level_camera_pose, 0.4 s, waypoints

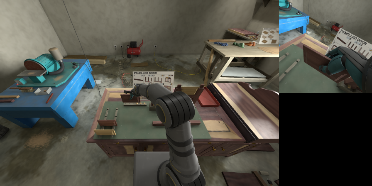R -68 569 515, -36 93 -7, 4 8 100, 11, tips 14 29 104, 19 53 104, 4 52 102. Base. Head 0 45. Camera 806, 0 71 71, 100 0 0
R483642379464593493504508600011t500500500i500500500m500500500 B500500500 E500500

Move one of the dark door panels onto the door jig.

R448660386458590496499504600000t501514495i499493498m500493497
